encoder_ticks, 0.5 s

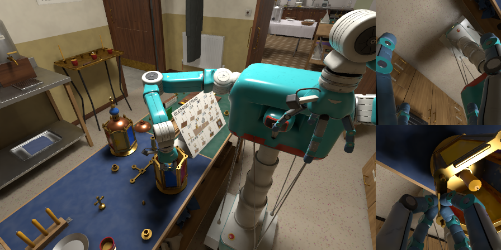R joints 58 77 -66 113 -92 82 61, 388 -357 993, -8 -1 -100, -97 22 8, 8, tips 0 -9 122, 11 0 122, 0 12 123, -9 0 123. L joints 114 35 -59 74 -67 115 -17, 414 67 1358, 0 0 -100, 0 -100 0, 126, tips 0 73 123, 73 0 123, 0 -73 123, -73 0 123. Torso joints 543. Base. Camera 839 -11 1645, -70 -39 -60, -49 87 -1
2713,2924,1293,3339,1004,2986,2746,8,0,-9,122,11,0,122,0,12,123,-9,0,123,3346,2450,1379,2895,1289,3359,1854,126,0,73,123,73,0,123,0,-73,123,-73,0,123,543,0,0,2048

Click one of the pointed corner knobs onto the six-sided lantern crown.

2731,2934,1306,3330,1027,3006,2718,31,0,-22,123,22,0,123,0,22,123,-22,0,123,3346,2450,1379,2894,1289,3359,1854,126,0,73,123,73,0,123,0,-73,123,-73,0,123,543,0,0,2048
